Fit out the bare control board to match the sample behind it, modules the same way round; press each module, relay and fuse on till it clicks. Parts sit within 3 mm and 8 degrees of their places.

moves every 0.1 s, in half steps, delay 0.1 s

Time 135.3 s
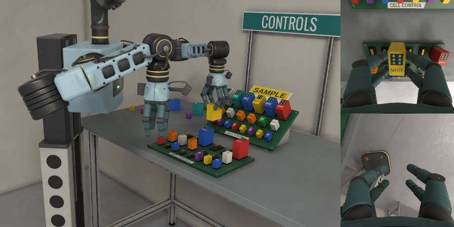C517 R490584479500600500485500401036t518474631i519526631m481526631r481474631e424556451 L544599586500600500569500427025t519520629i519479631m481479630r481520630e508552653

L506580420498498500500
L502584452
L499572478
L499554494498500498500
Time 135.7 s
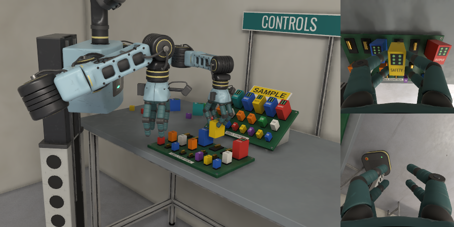C517 R490584479500600500485500401036t518474631i519526631m481526631r481474631e424556451 L545613574499600500570501428025t519520629i519479631m481479630r481520630e510558642

L500532502
hold
hold
hold
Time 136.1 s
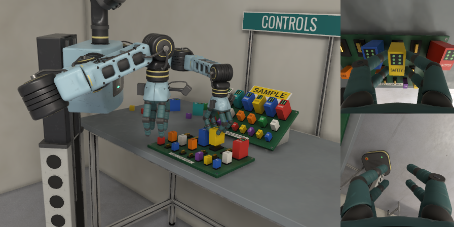C517 R490584479500600500485500401036t518474631i519526631m481526631r481474631e424556451 L545616574500600500570500428025t519520629i519479631m481479630r481520630e510560642

hold
hold
hold
L498498504
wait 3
L498504502502500502500
L500510502503502504500
L500518502
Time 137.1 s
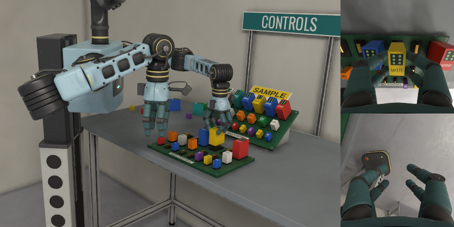C517 R490584479500600500485500401036t518474631i519526631m481526631r481474631e424556451 L545617574499600501569501428025t519520629i519479631m481479630r481520630e510560642

L498522502
L498526502t500470484m500547465
L496528503
L496526503
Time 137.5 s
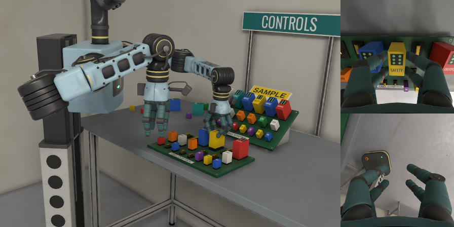C517 R490584479500600500485500401036t518474631i519526631m481526631r481474631e424556451 L545620574498600501569502428025t519520629i519479631m481479630r481520630e510562641

L498522504
hold
Lt500468482i500547466m500546467
hold
Lt500475488i500539477m500538478r500462477
